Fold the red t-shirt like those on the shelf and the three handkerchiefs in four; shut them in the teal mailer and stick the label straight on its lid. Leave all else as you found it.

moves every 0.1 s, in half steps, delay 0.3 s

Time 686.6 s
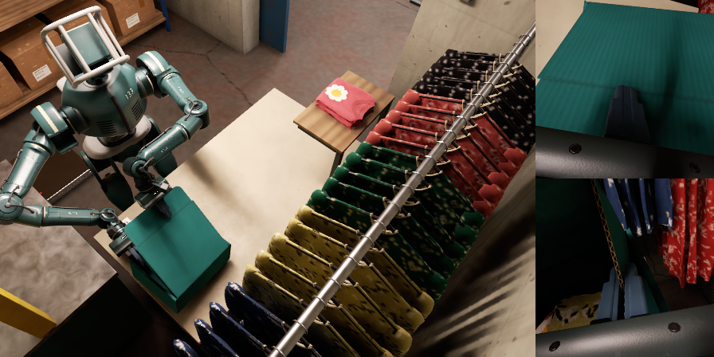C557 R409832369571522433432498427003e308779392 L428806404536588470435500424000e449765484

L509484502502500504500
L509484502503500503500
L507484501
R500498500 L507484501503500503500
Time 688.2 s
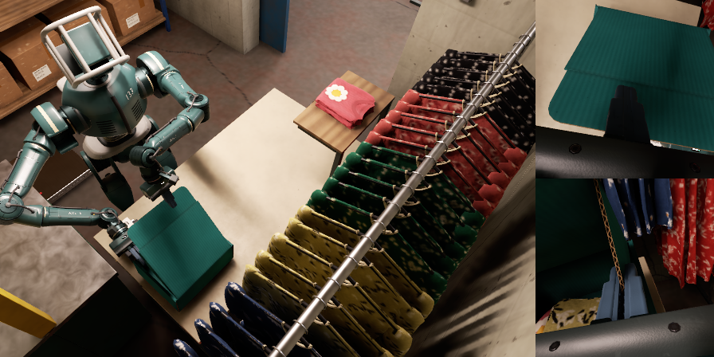C557 R409832369571522433432498427003e308779392 L434791406528593476435500424000e449759486

hold
hold
R500502500 L512490514494504513513e531498525
R500504500500498500500 L523482529487508523500
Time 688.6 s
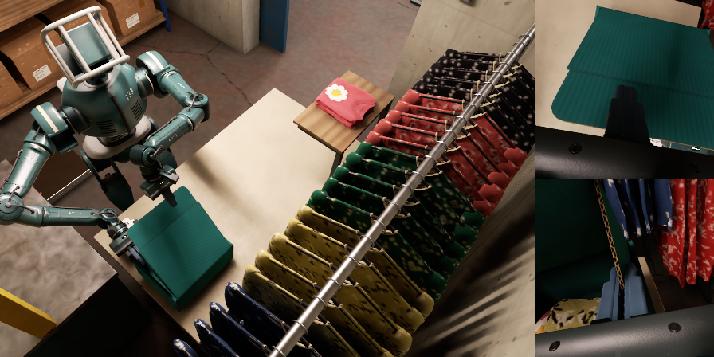C557 R409832369571522433432498427003e308779392 L434791406528593476435500424000e450759486

R501504501 L529478537483510525500
R500504500500498500500 L526480537483510525511
R499506499501498499500 L524480536483510528500
R499506499 L524482533483510528500
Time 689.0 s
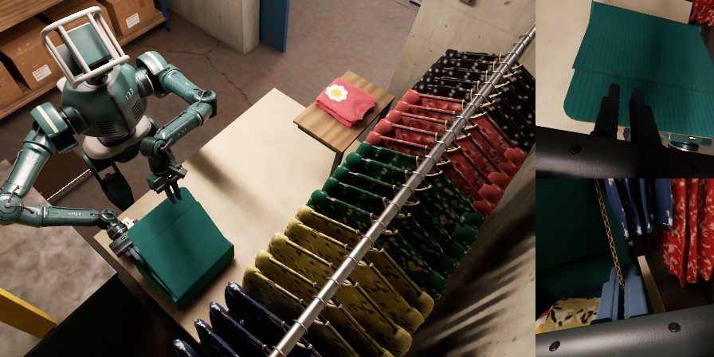C557 R409832369572522434432498426003e308779392 L438788411515593467432485428013e460760494

R499504501500500500500 L523490532484508526500
R499504501 L521498527483508525500
R500504500500500500500 L518504525481506526500
R500504500500500500500 L518504525483506528500
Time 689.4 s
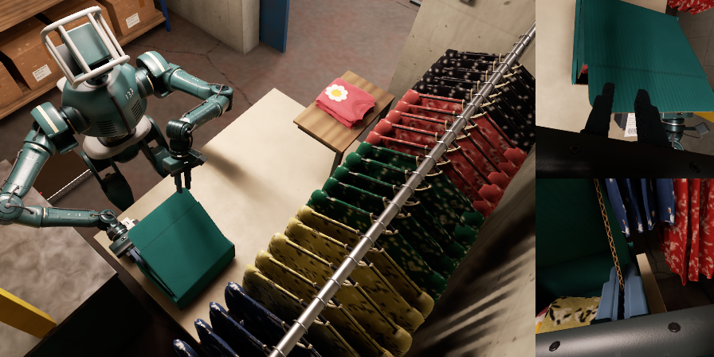C557 R409834369572523435433499426003e307780392 L444784419493589455433462436024e471767508

R501504501500500500500 L517504526484506526500
R499504501 L517504526483508525500
R499506501 L518502525481508526500
R499506501501500501500 L518502525483506528506
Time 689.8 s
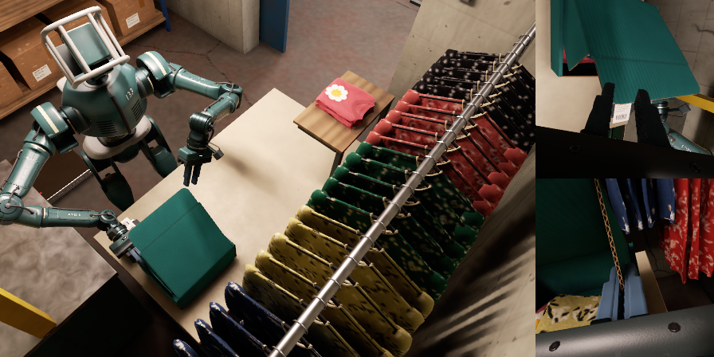C557 R409835369572524435433499425003e307780393 L448785424474579444440441446024e477777519

R501506501 L512506519487502529500e506534544
L508512515493498529500
R502506504 L503516511497496530500
L502516510500494533500
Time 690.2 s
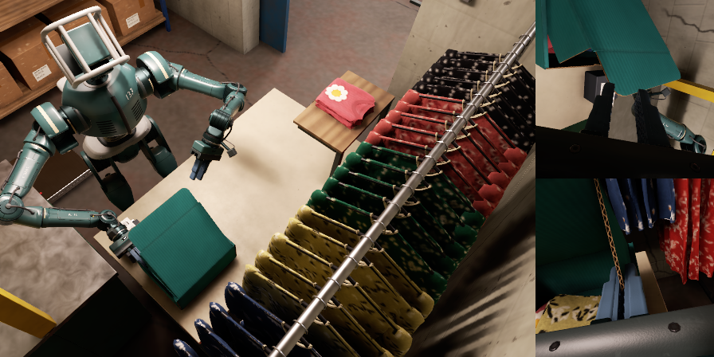C557 R408835369572523435433499426003e308781393 L451785429457564436452424456024e479787530

R504504504503500503500 L500516508500494533500
L503516508500494533500
R504502504 L503516508501494531500
L503516508501494531500
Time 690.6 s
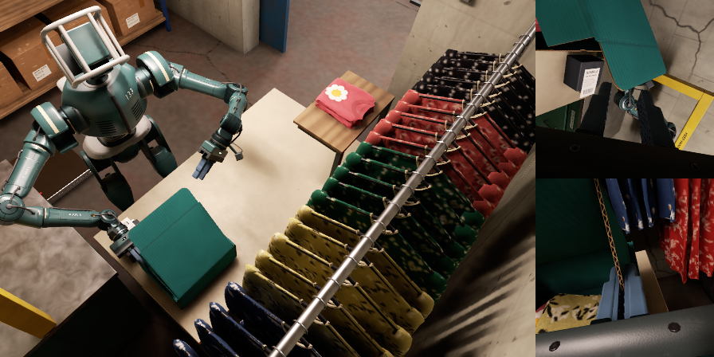C557 R409836370572524435433499426003e308781392 L452789432446551433473414456030e479794536

R502502504 L502516507500494533500
R502502504 L503514508500494533500
L503514508500494533500
R503502503 L503514508499494531500
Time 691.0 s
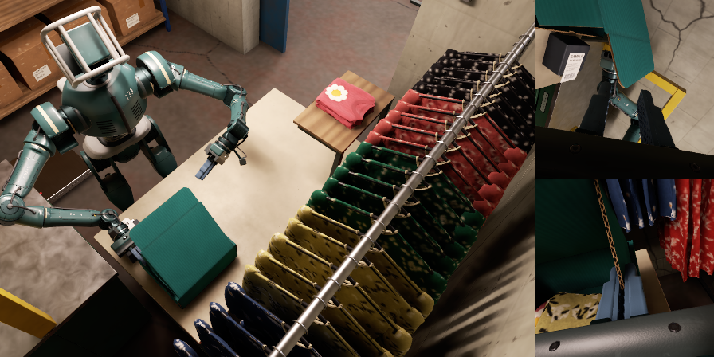C557 R409836371572524435433499426003e309781392 L452792434438537431497411455030e477801541

R503502503 L503516508500494530500
R503502503 L505514510501494531500
R503502503 L505514510500496533500
R503502503 L506514508500494533500
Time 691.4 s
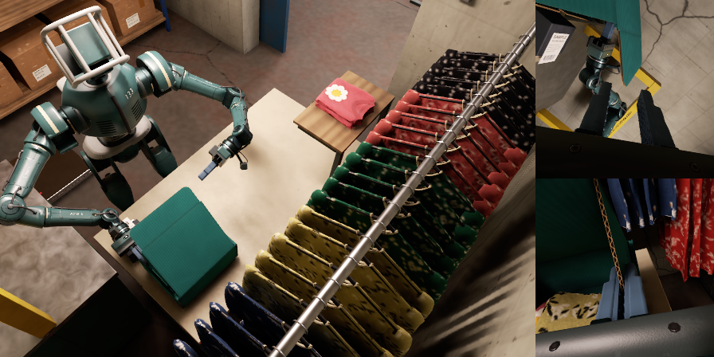C557 R410836371572525435433499426003e309781392 L453795436434522428520413455030e475808545

R502502504 L505516507500494533500
R502502504501500501500 L503514508500494530500
L503508506499496518500
hold
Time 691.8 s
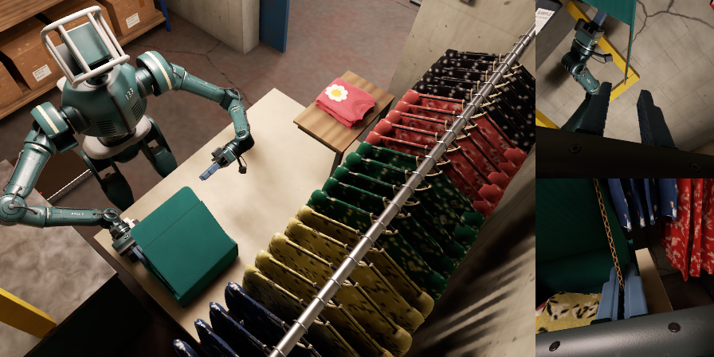C557 R410836372572525435433499426003e310781392 L455799438434505425543421457030e471815549

R500500500501498501500
hold
hold
hold
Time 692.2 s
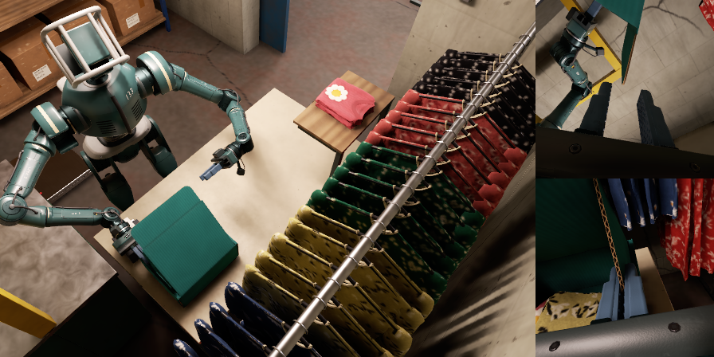C557 R410836372572525435433499426003e310781392 L455800438435500424550425458030e469817551

R485490513504498504516
R467480527509496508500 L497500500501502499500
R458472532512496511500
R457470529513498515509 L500500500
R462466514512496522500e447466517
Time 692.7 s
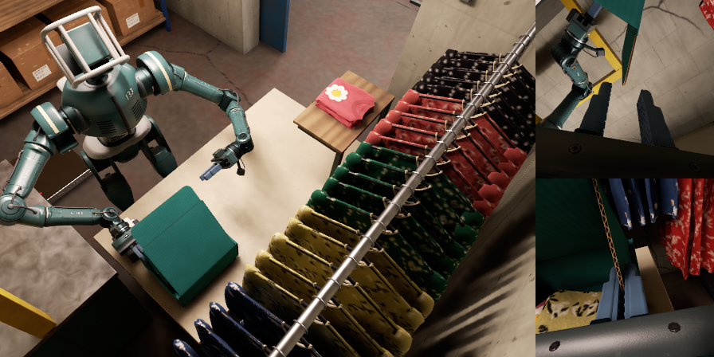C557 R408835374572528436434499425011e305779393 L455800438435500424550425457030e470817550

R469460499511496526500e453464516
R471454490511494529500e454466518
R471454487510492531525e467466519
R474454487510492531500e477462514 Le503496503
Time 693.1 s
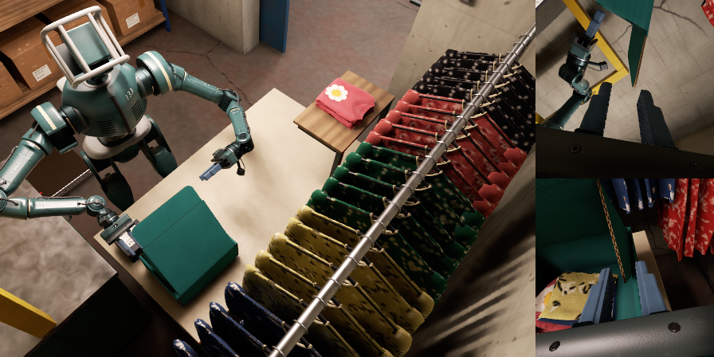C557 R399827379569543442436498423025e294771396 L455800438435501424549425457030e470816550

R478456488509492532500
R490460491506486529500
R500466492503482527500
R505466494501480525500
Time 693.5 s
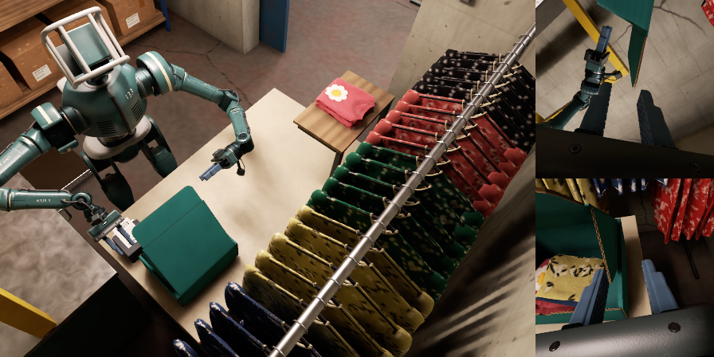C557 R393816376560562449442490419047e288763399 L455800438435501424549425457030e470816550

R505464494501480525500
R505464494500480527500
R505464494500480527500
R504464496501480525500
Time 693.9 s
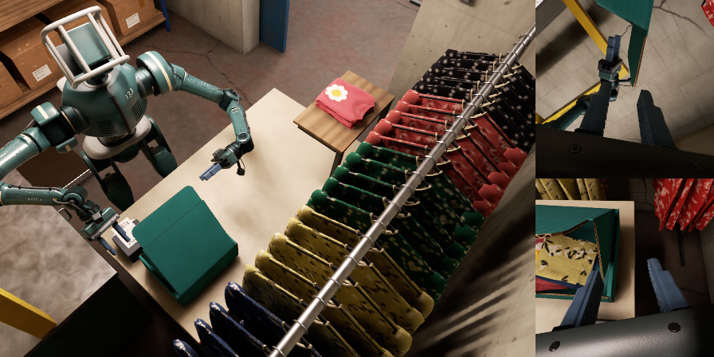C557 R393808374553574458456482412050e291756400 L455800438435501424549425457030e470816550

R504464496501480525500e533462503
R504464493501480525500
R505464494501480525530 L499500499
R513468498501478523500 L494498492
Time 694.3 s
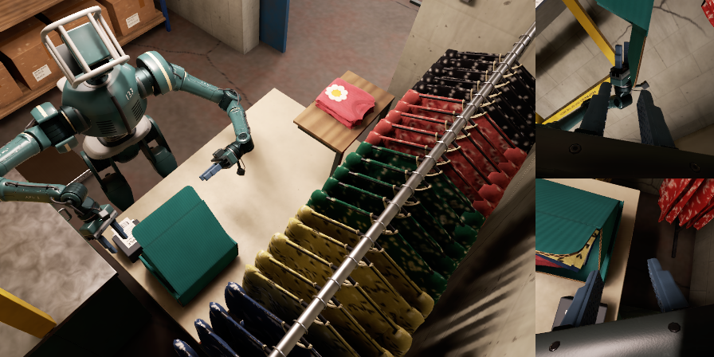C557 R394800373543583466474476407050e297749400 L455800438435501424549425457030e470816550

R520472502501476520500 L488498486500502503500
R526478504499474518500 L487498485
R529480507501472517500 L488500484501502501500
R530480509501472517500 L486498482
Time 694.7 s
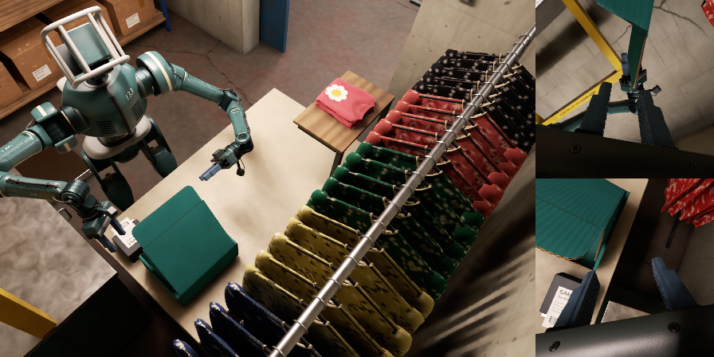C557 R397792372533591473495474404068e306743400 L454800437435501424550425457030e470816549

R531480507499472516500 L485498484501502501496
R530482509501472514500 L485500484501502501500
R530480509501472514500 L487500485
R529480507501472517500e554484512 L485498484
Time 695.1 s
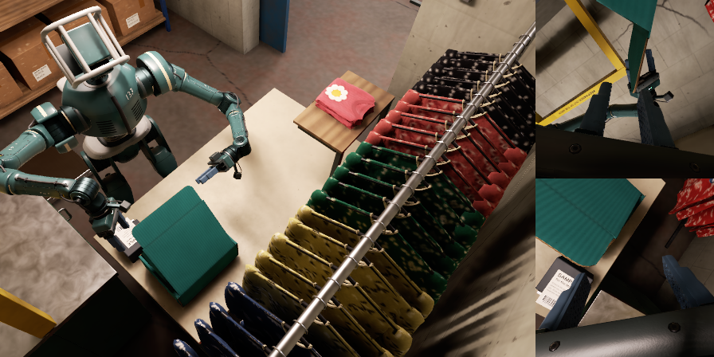C557 R403787373526595480518475405080e317740400 L451799433433500425550426455030e470817545

R530482509501472517515 L485500484
R535490518501472514500 L487500485
R537502528501472511500 L487500485
R537508537502472510500 L485500484
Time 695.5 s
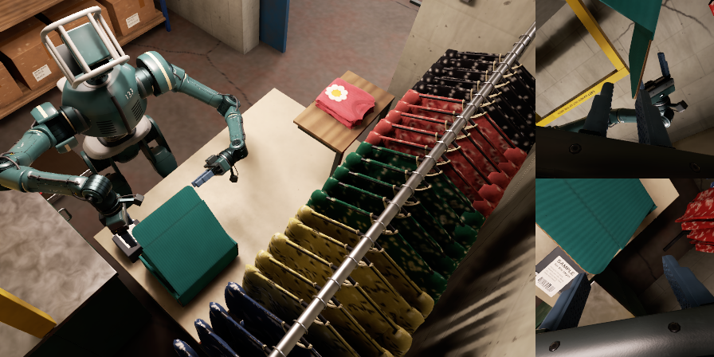C557 R410783375518597486541479411080e329738402 L447799430433500426550426455026e469817542

R539512541503470511500 L485502484
R540512539503470511500 L484502482
R537512537503472508500e547502516 L486502482
R522508523502484504500 L491500489
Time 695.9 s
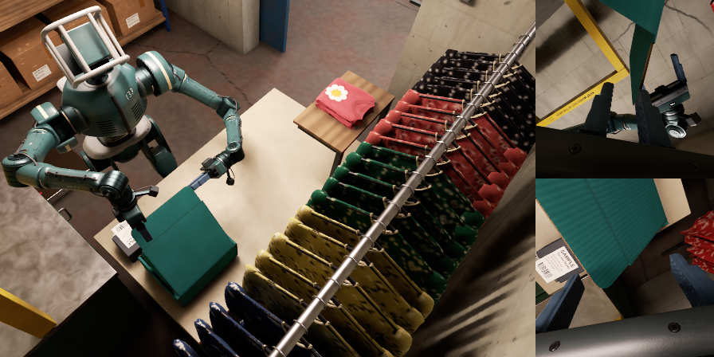C557 R418783381512599490561485422095e340739404 L444799427433500426550426455026e469818539

hold
R500500500500500500500
hold
hold
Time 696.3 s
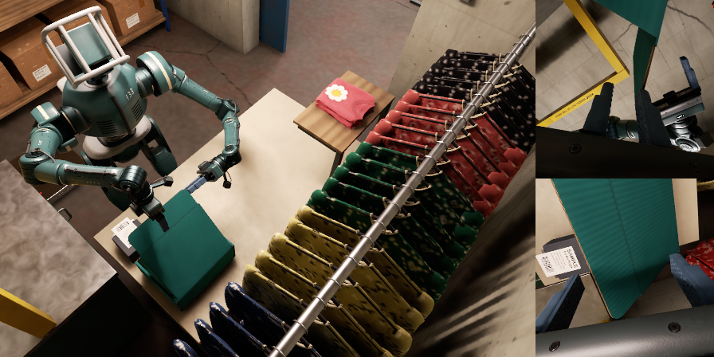C557 R424785388508600494574490433095e347739406 L442799424433500426550426455026e469818537

hold
hold
L508496500503496506500
L514492499508492510500
L513490495506494508500
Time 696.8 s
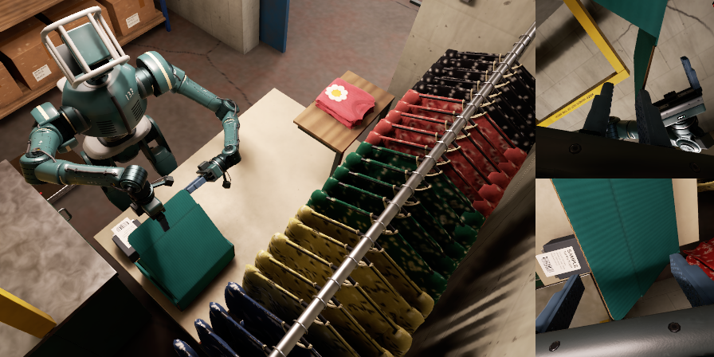C557 R424785388508600494574490433095e347739406 L442799424433500426550426455026e469818537

L509490490504498504500
L499494486
L491498486
L487500485
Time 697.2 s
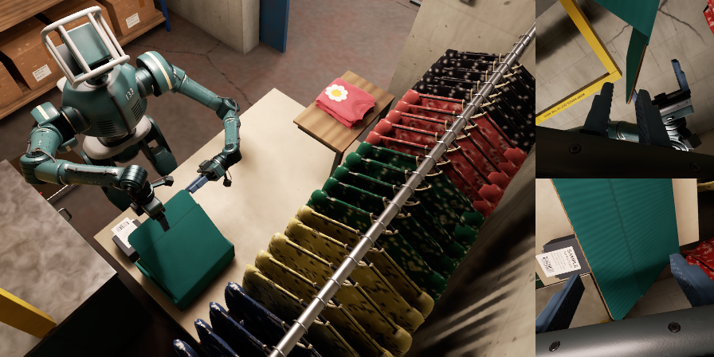C557 R424785388508600494574490433095e347739406 L445797423436500423556431453026e469816537

L488500484e501494487
L488500484
L488500486
L491500492
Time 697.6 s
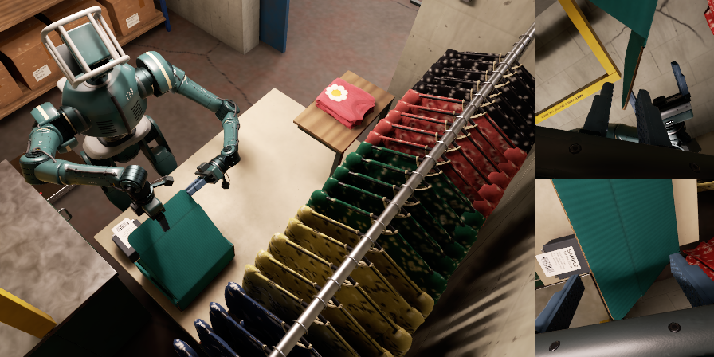C557 R424785388508600494574490433095e347739406 L442797419436500424555431453026e469816534

hold
hold
hold
L501498501500500500474
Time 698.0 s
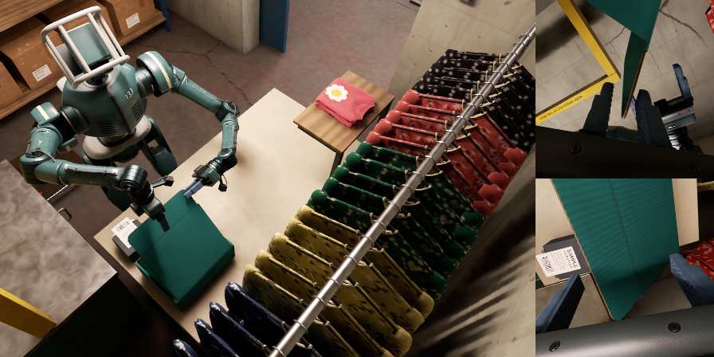C557 R424785388508600494574490433095e347739406 L440797417436500423555431453026e469816532

L503498500499498501500
hold
L500500500500500500500
hold
hold
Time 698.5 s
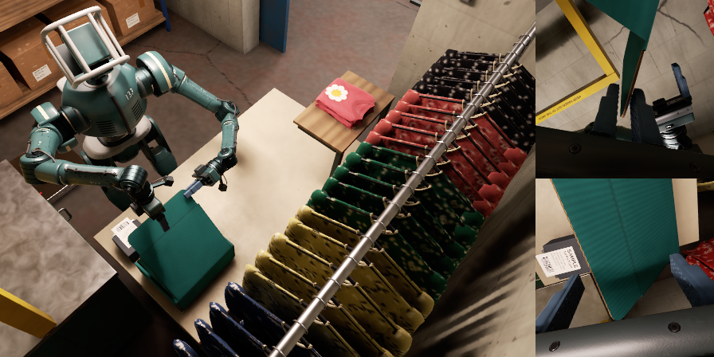C557 R424785388508600494574490433095e347739406 L441797417436499423556431454006e469816533

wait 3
L496504502494500492500
L493508505487500485500
L493510505486500482500
L494510503486500482500
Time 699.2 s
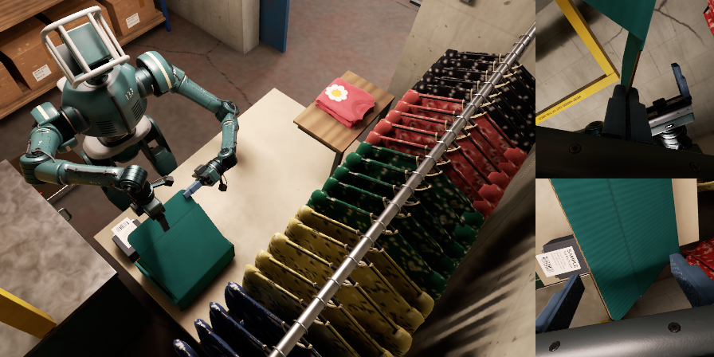C557 R424785388508600494574490433095e347739406 L441797418436500423555430454002e469816533

L494510503485500481500
L494510503483500480500
L494510503485500481500
L497508503484500482500
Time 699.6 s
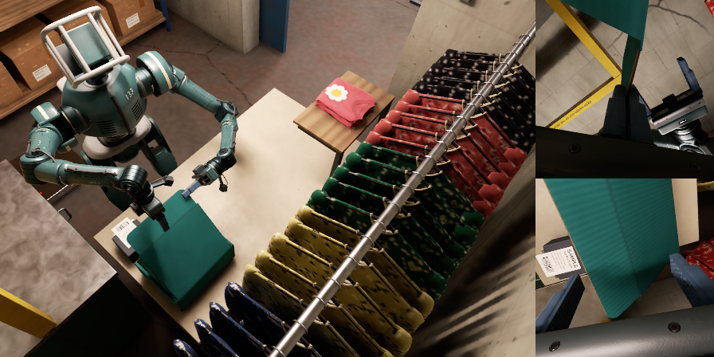C557 R424785388508600494574490433095e347739406 L439799419436500423546420462002e467818534

L497508503482500481500
L497508503483500480500
L496508502483500480500
L497510500482500481500
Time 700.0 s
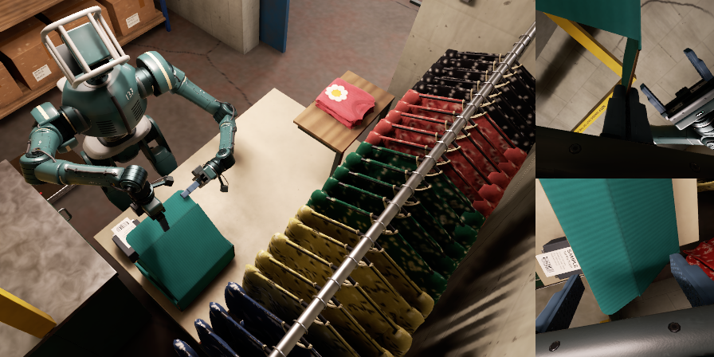C557 R424785388508600494574490433095e347739406 L438801419436500423534410471002e466821534

L499510501482500481500
L497510503483500480500
L499508501483500480500
L500510500482500481500
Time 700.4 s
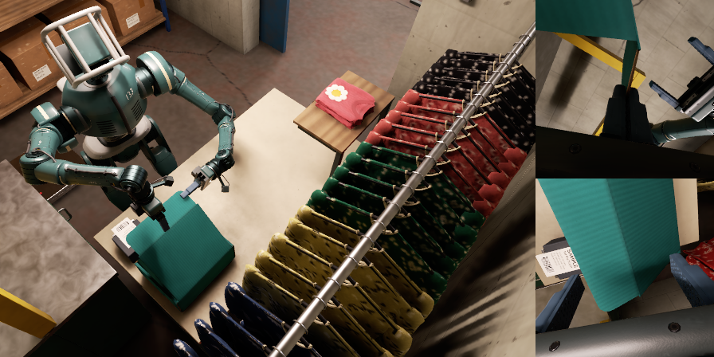C557 R424785388508600494574490433095e347739406 L438803420436500423521404482002e464823534

L500510500482500481500
L499510501483500480500
L500510500482500481500
L500510500484500482500e496504502
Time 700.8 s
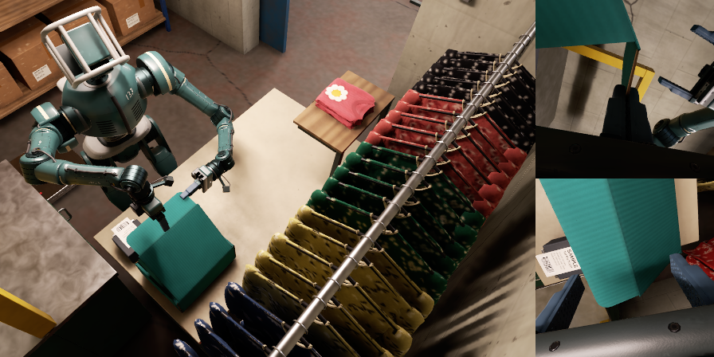C557 R424785388508600494574490433095e347739406 L437805420436500423507400494002e462826534

L500506500491500489500e500500503
hold
hold
hold
